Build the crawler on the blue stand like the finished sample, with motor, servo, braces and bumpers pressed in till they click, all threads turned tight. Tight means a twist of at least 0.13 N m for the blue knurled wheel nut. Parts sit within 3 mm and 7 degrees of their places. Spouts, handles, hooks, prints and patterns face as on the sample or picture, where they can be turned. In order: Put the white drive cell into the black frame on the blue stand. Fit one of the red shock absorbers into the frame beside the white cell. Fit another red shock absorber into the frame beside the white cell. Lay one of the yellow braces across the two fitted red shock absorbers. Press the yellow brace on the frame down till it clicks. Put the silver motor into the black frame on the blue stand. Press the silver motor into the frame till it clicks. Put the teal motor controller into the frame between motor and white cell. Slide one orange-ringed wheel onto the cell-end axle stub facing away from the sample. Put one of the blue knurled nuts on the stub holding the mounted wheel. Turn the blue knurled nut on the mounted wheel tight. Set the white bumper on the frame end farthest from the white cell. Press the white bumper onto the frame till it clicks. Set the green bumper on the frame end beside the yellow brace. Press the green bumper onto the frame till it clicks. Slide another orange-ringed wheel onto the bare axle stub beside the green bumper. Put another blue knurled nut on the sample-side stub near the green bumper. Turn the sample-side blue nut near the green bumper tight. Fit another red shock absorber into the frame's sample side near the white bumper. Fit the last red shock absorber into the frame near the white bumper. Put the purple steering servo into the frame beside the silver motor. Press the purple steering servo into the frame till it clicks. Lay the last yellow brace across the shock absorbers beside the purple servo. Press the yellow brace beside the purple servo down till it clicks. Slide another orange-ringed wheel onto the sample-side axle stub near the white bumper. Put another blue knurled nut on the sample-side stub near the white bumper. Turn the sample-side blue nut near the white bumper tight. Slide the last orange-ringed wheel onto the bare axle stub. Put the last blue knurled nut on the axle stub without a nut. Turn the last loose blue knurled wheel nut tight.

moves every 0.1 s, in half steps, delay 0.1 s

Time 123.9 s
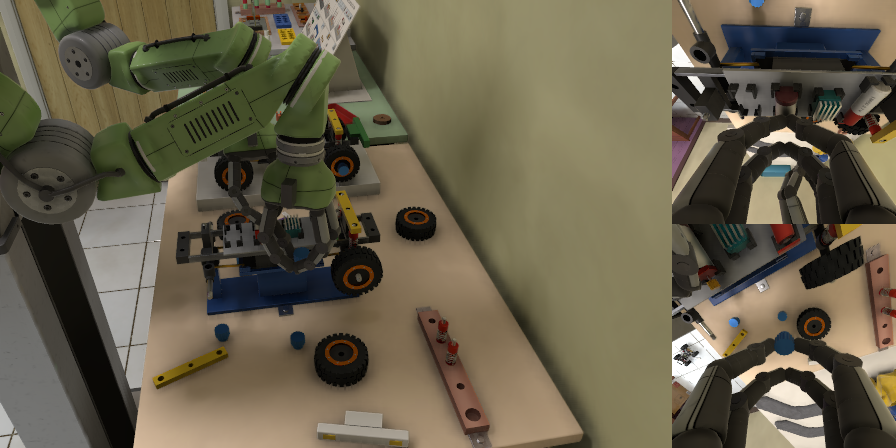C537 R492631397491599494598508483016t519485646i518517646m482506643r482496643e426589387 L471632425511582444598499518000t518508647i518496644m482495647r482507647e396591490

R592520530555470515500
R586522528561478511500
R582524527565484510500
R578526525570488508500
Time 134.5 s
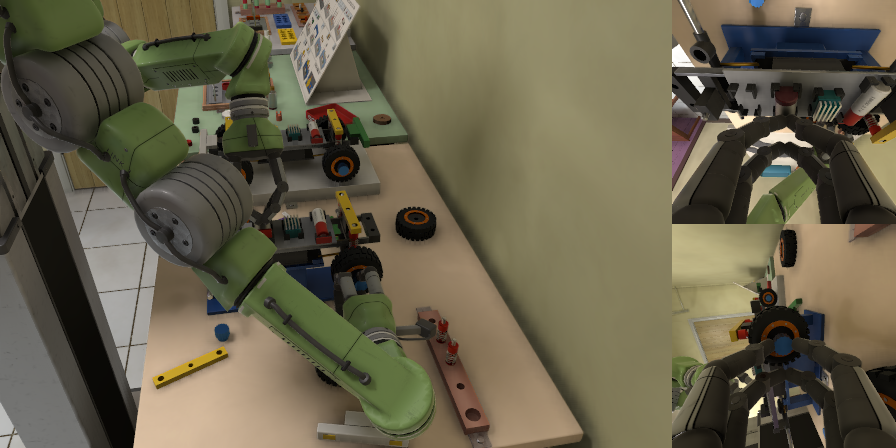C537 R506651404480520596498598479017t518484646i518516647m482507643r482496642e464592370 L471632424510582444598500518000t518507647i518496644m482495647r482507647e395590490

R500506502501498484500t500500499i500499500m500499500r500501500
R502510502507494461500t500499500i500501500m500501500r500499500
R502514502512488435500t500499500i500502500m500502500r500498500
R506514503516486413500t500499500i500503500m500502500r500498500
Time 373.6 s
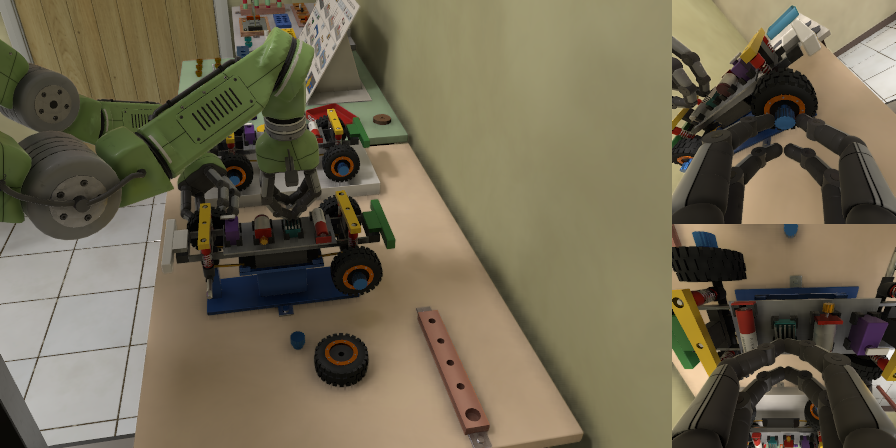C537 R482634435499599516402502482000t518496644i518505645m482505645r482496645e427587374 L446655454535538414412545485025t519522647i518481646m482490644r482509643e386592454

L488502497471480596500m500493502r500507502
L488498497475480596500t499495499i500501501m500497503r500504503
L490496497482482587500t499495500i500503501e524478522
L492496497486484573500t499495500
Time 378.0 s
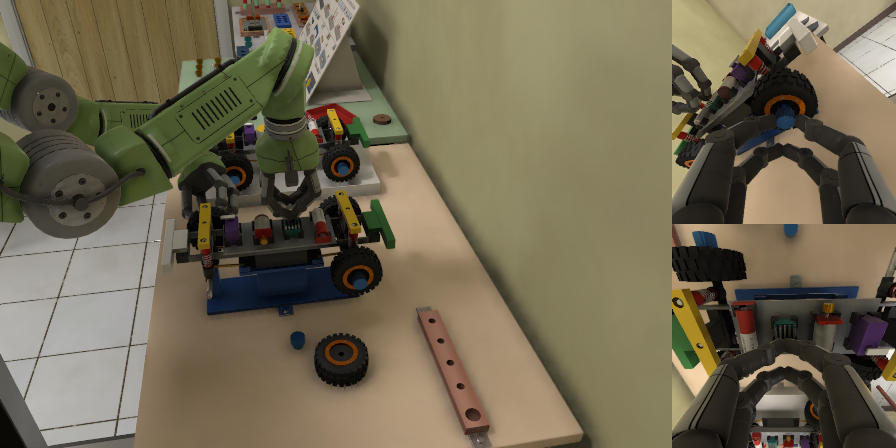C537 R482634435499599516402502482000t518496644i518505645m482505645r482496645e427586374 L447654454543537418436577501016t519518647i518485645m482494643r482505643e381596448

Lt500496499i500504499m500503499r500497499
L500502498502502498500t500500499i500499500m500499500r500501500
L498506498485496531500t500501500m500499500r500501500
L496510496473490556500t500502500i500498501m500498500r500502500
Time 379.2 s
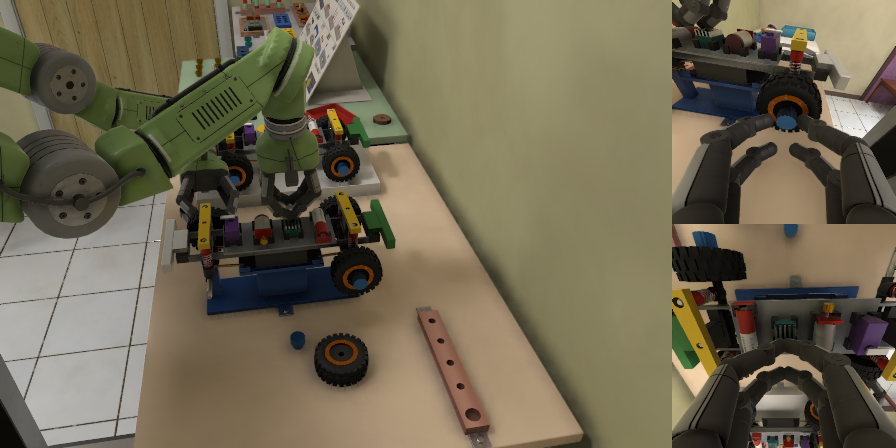C537 R482634435499599516402502482000t518496644i518505645m482505645r482496645e427586374 L443655453520540410409474469024t518520647i518480646m482484646r482516646e391587460

L496496498492490549500t500500499i500504501
L498496498495494530500i500504500
Lt500493498i500505498m500506498r500494498
L500500498500498504500t500487496i500511495m500513494r500487494
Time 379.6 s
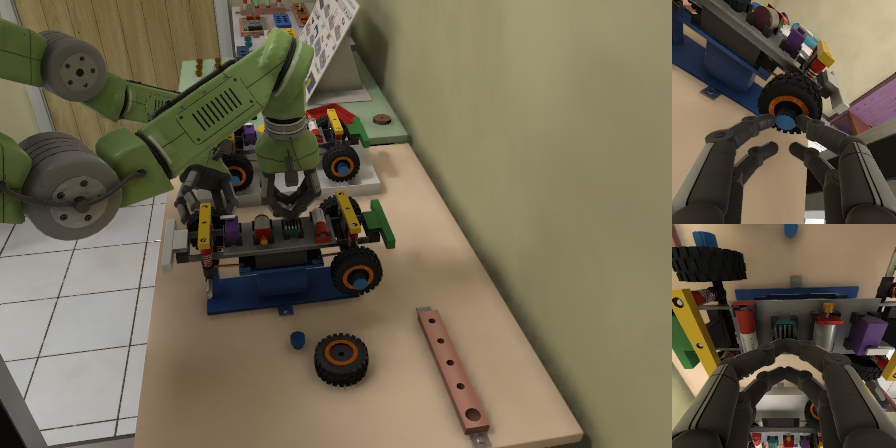C537 R482634435499599516402502482000t518497644i518505645m482505645r482496645e427587374 L442655453513540409424445465021t518520647i518483647m482486647r482514647e393585462

Lt500484495i500515493m500517492r500483492
Li500516493
L502500500500500498500t501484494i500518493m500512495r500488495
L502502500501502490500
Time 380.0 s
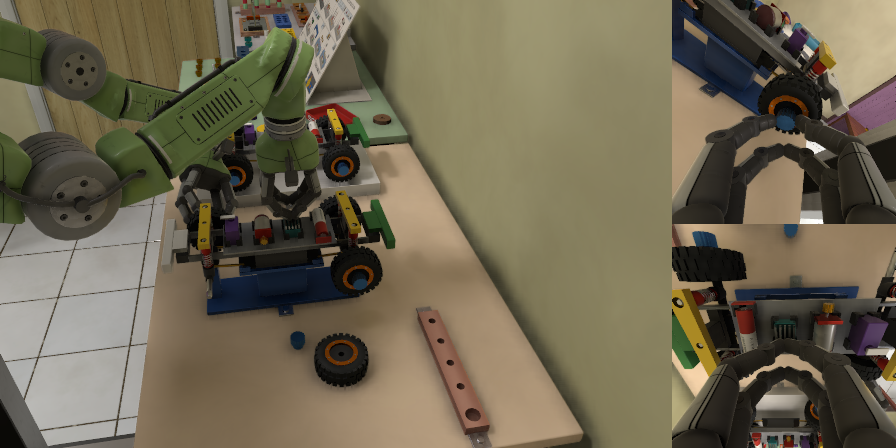C537 R482634435499599516402502482000t518496644i518505645m482505645r482496645e427587374 L442655453513540409424445465017t518518647i518484646m482494643r482506643e393585462

L502502500504504478500
L506504501508510453500t500484494
L508504501514514431500
L510504501519518415500
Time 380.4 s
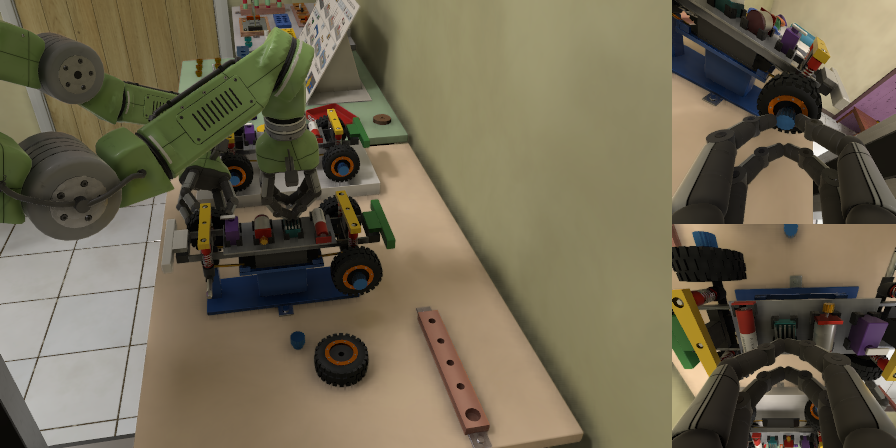C537 R482634435499599516402502482000t518496644i518505645m482505645r482496645e427587374 L443655453518540410411467468017t519517647i518484646m482495644r482506644e391588459

L512502501522520410500
L512498499526520408500t499486494i500516493m500511495r500489495
L512496499530518406500
L510494501536518405500i501514494m500509495r500491495
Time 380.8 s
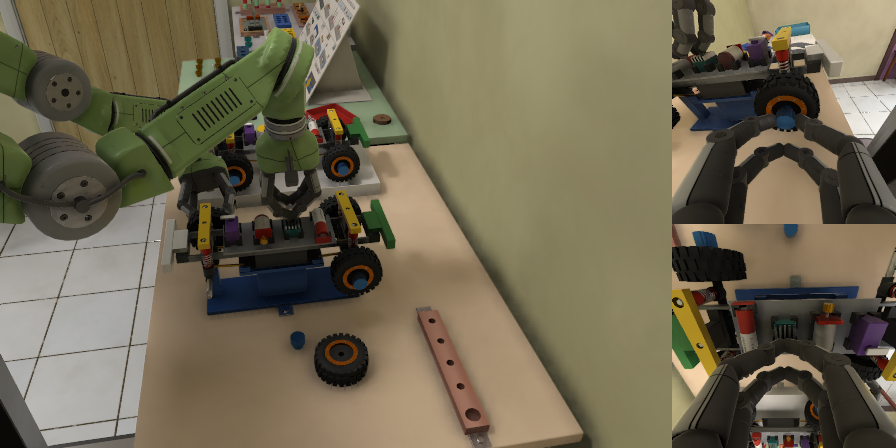C537 R482634435499599516402502482000t518496644i518505645m482505645r482496645e427587374 L445655453532539413408534482016t519517647i518485646m482494644r482506644e385593453

L508492501538518409500
L506490501539518417500t500485494i501516494m500511494r500489494
L504492498536516429500t500489496i501512496m500508496r500491496
L502496498519508462500t500496499i500504499m500503499r500497499
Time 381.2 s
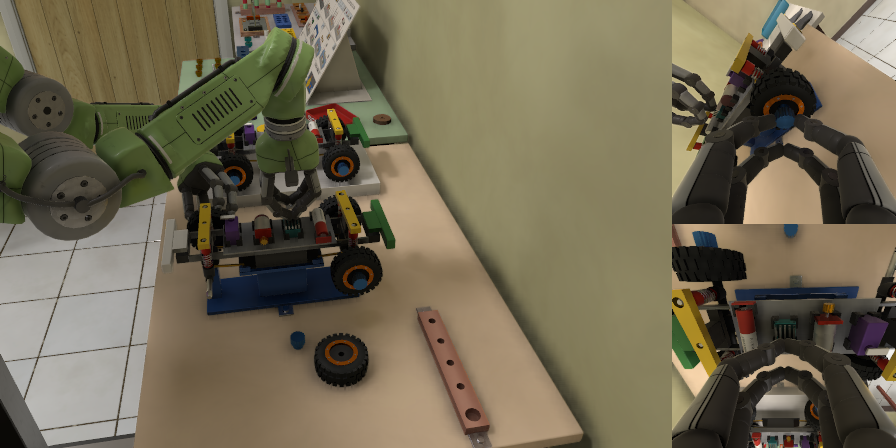C537 R482634435499599516402502482000t518496644i518505645m482505645r482496645e427587375 L447653454545537419446584508016t519517647i518485645m482495643r482506643e380597447

L498502498500500498500t499501500i500500501m500499500r500501500
L498506496485494533500i500499500m500499500r500501500
L496510496473490556500t500502500i500499500m500498500r500502500
L494510495465486577500t500503500i500499500m500498500r500502500
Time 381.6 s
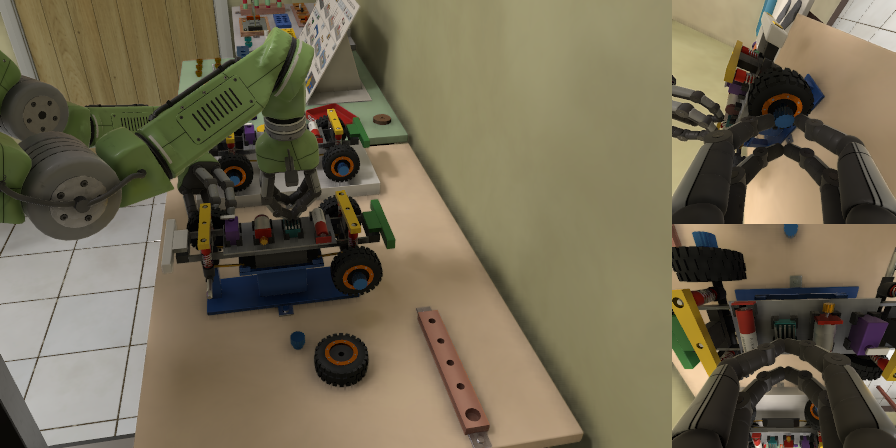C537 R482634435499599516402502482000t518496644i518505645m482505645r482496645e427587374 L447654454544537418442581505020t518519647i518482646m482493644r482507644e381596449

L492510497462482589500t500504500i500497500m500497500r500504500
L490508497464480595500t500502500m500497500r500503500
L490504497468480596500e526480528
L488500497471480596500m500493501r500507501e526480526
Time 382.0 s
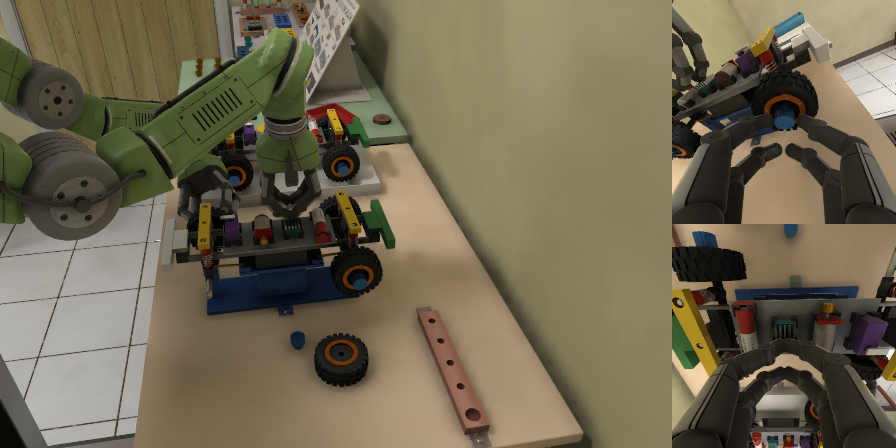C537 R482634435499599516402502482000t518496644i518505645m482505645r482496645e427587374 L445656453531539413406528479026t518522647i518480646m482490644r482511644e387592455

Re496510496 L488498497475480596500t500496500i500501501m500496503r500503503
L490498497482482587500t500493500i500503501
L492496497488484571500
L496494498492488549500t500499499i500504500
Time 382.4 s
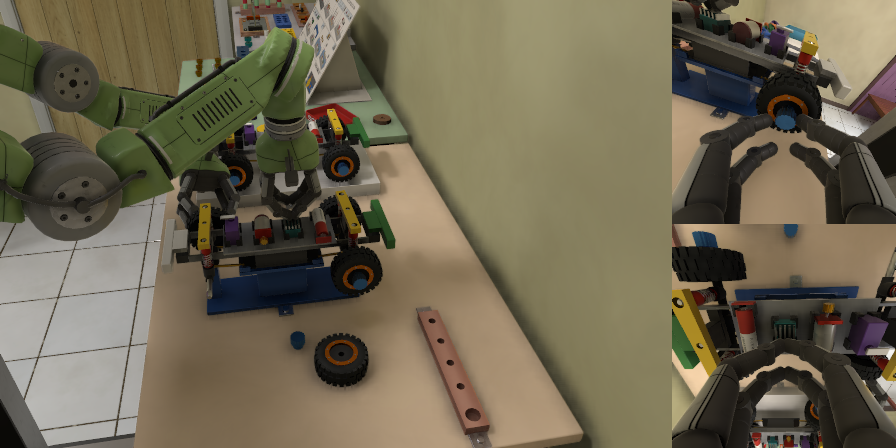C537 R482634435499599516402502482000t518496644i518505645m482505645r482496645e427588375 L442656453517540410414462467023t518519648i518480647m482485647r482515647e392587460

L498496498496494528500i500505500
L502498500500500504500t500492497i500506498m500506498r500493498
L504500500504504482500t500486495i500512495m500514494r500486494
L506502501508510453500t500481493i500518491m500520490r500480490
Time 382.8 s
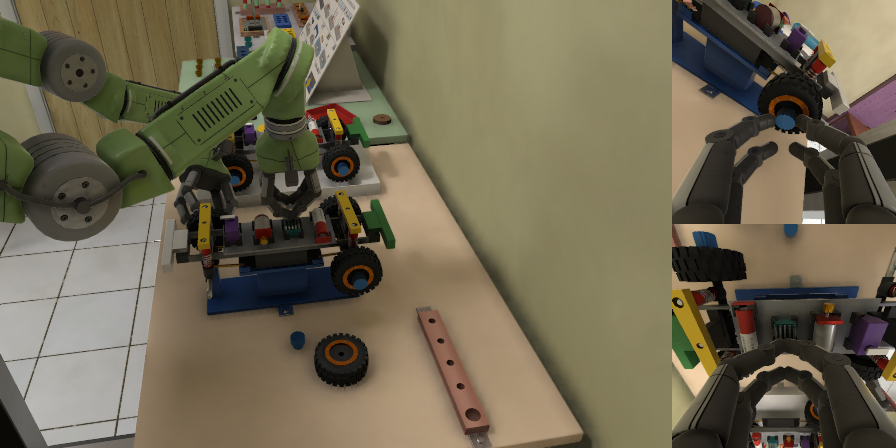C537 R482634435499599516402502482000t518497644i518505645m482505645r482496645e427588375 L442655453513540409421449466019t518519647i518483647m482488646r482511646e393586461

L508504501512514429500i500518492m500515492r500485492
L512502501517518415500m500511495
L514500501524518410500t500484494r500489495
L512498501528518406500
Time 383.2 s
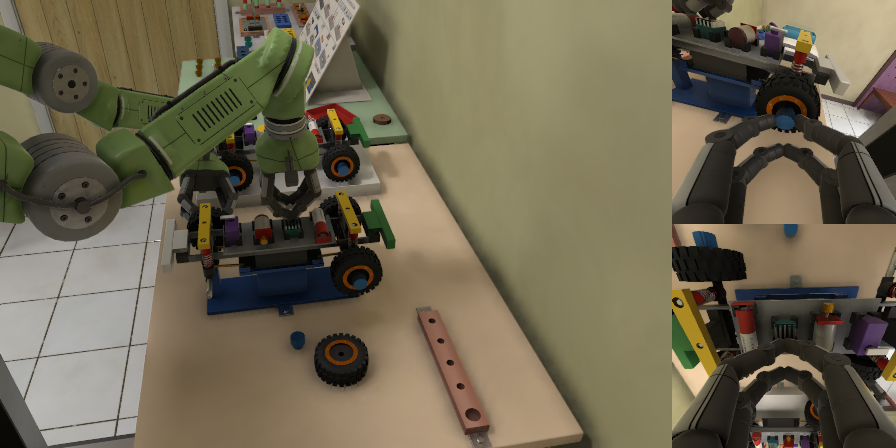C537 R482634435499599516402502482000t518496644i518505645m482505645r482496645e427588375 L444656453524539411404499473016t519517647i518484646m482494643r482505643e388591456

L512496501530518406500m500511495
L512494501534520407500t499486495i500515494m500508496r500492496
L510490501538520407500t499485494i500516493m500510495r500490495
L506488501540516415500
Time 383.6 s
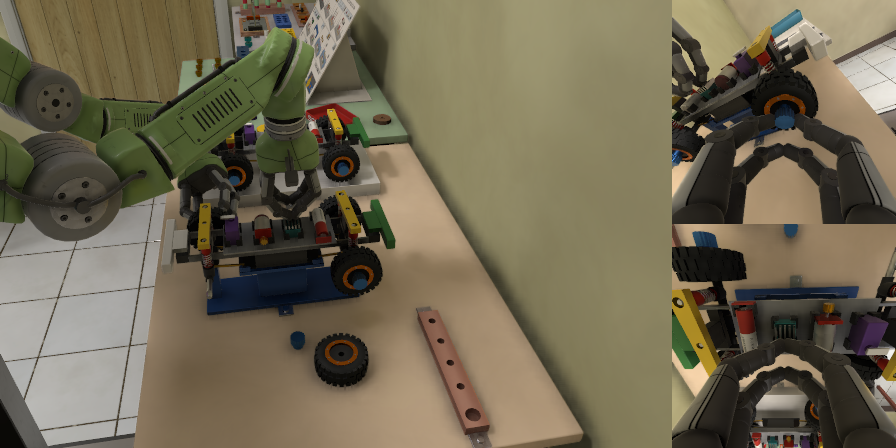C537 R482634435499599516402502482000t518497644i518505645m482505645r482496645e427588375 L447654454540538417430571498016t519516647i518484646m482494643r482505643e382595450

L504490500537514427500t499490496i500510496m500504498r500496498
L502492500522508456500t499489496i501512496m500505498r500495498
L498496500508504483500t499488495i501513495m500507497r500493497
Lt499487495i501516494m500509496r500491496
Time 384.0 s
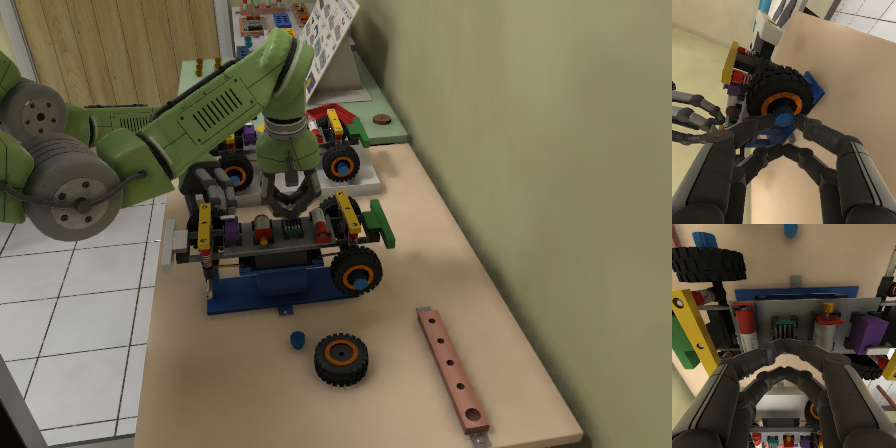C537 R482634435499599516402501482000t518497644i518505645m482505645r482496645e427587375 L448653454548536420458589515017t519516647i518483646m482494643r482506644e379597446

Li501516494
L498500498500500502500t499490496i501512495m500506497r500494497
L498500498497500510500t500497499i500504499m500502499r500498499
L496502498490498519500t500501500i500499500m500499500r500501500
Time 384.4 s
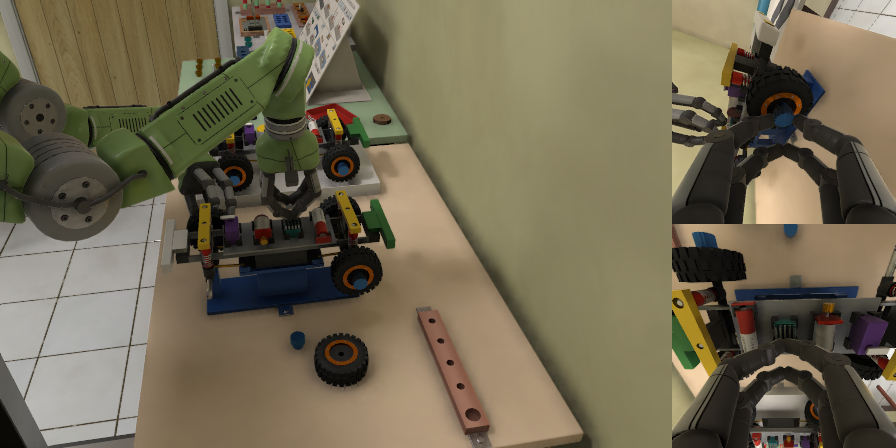C537 R482634435499599516402501482000t518497644i518505645m482505645r482496645e427587375 L448653454548537420456589514017t519517647i518483646m482493643r482506644e380597446

L496504498483494535500t500501500i500499500m500499500r500501500
L496506498476490550500t500502500i500498500m500498500r500502500
L494508497470488562500t500502500i500498500m500498500r500503500
L494508497470488568500t500504499i500496500m500496500r500504500
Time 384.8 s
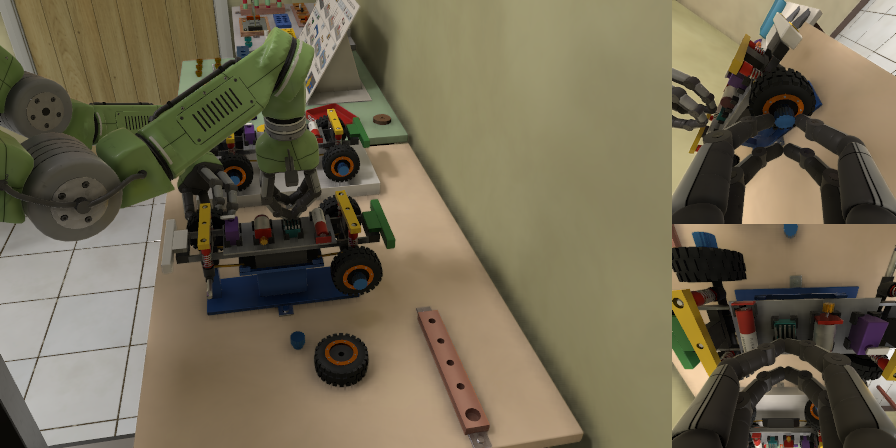C537 R482634435499599516402502482000t518497644i518505645m482505645r482496645e427588375 L446655454539538416424565494023t519520647i518481646m482491644r482508644e382595450

L494506497472488570500i500498500m500495501r500505501
L494504497474486570500t500501500m500492502r500509502
L490504497478484570500t500499500m500492502r500509502e516490520
L490502497480486569500m500493502
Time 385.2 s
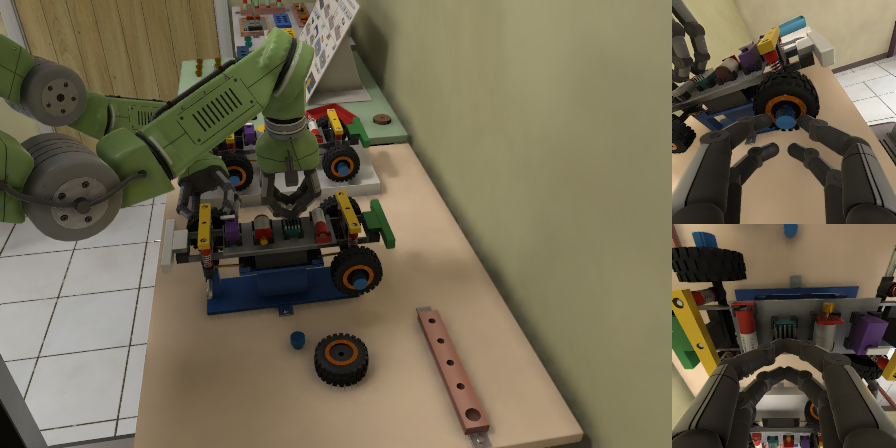C537 R482634435499599516402501482000t518497644i518505645m482505645r482496645e427587375 L445656453529539413405524479027t519522647i518479646m482484645r482516645e387592455

L492500497480486567500m500495501r500505501
L494498499485488559500t500497500i500502500m500501501r500499501
L494498497490490543500t500495500i500508501m500504501r500497501
L496500498494494528500t500495500i500504501
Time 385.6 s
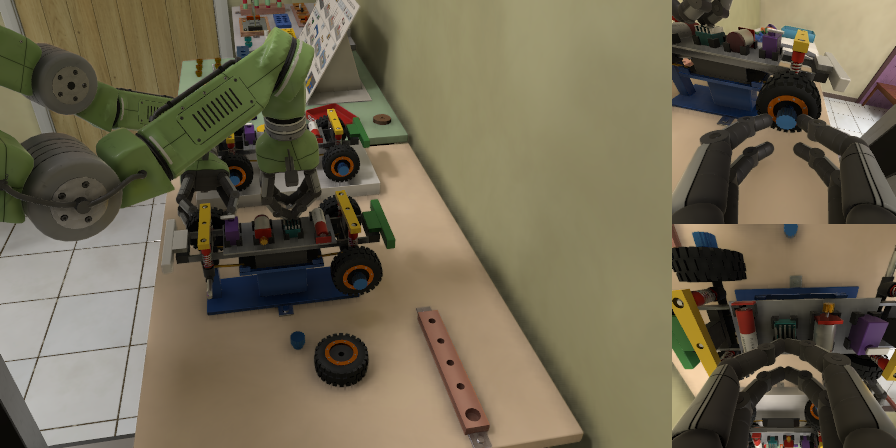C537 R482634435499599516402501482000t518497644i518505645m482505645r482496645e427587375 L443656453520539410407478469021t519519647i518482647m482483647r482518647e390589459

L498500498497498514500t500500499i500505500m500505500r500495500
Lt500498499m500502499r500499499
Lt500488495i500516493m500514494r500486494
Lt500478491i500528486m500526486r500474487
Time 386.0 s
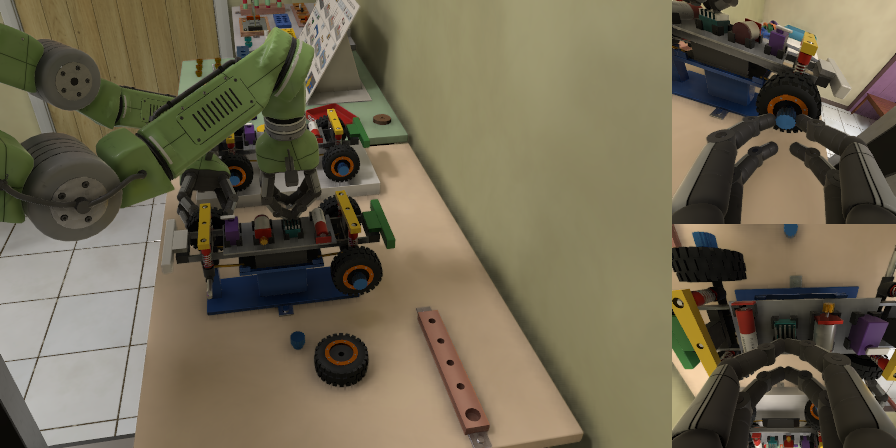C537 R482634435499599516402501482000t518497644i518505645m482505645r482496645e427587375 L443656453519539410408474470018t519519647i518484647m482488646r482513645e391588459

Lt500472487i500536479m500532481r500467481
L500498500502500496500m500524485r500475485
L504500500506502480500i500536479m500524485
L506500501507506464500
